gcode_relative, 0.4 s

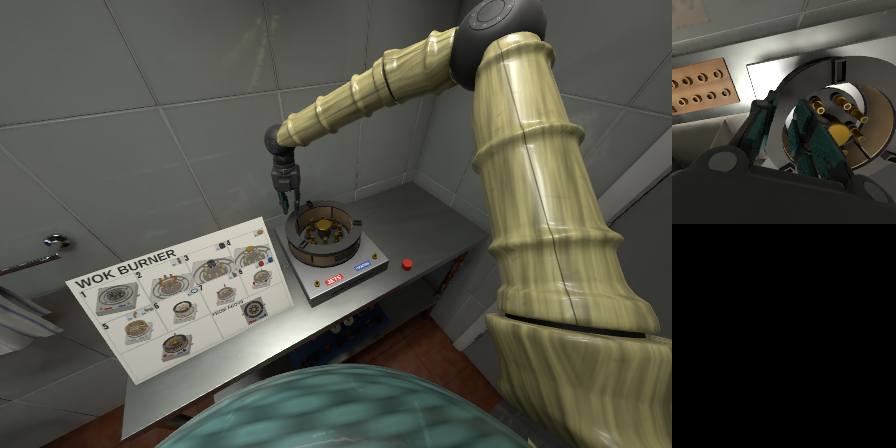R 755 45 188, 0 1 -100, -12 -99 -1, 24. Base. Camera 132 -14 680, 72 -11 -69, -16 -99 0

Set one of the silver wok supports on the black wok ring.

G91 G1 X0.2 Y-0.3 Z2.1 A0.0 B-0.3 C28.3 S24.3
